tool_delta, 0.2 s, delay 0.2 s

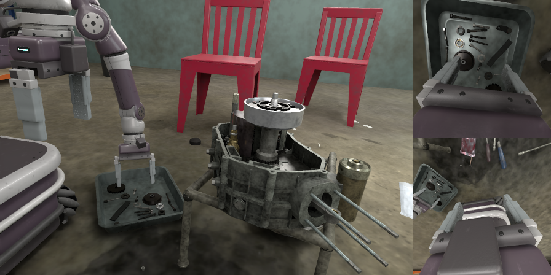R -217 144 412, 0 100 0, -21 0 -98, 94. L -204 471 794, 8 96 -28, -95 -1 -30, 94. Camera 559, 2 36 93, 100 -5 0

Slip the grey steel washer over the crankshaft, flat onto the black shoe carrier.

R500500500 L503500520500500500446
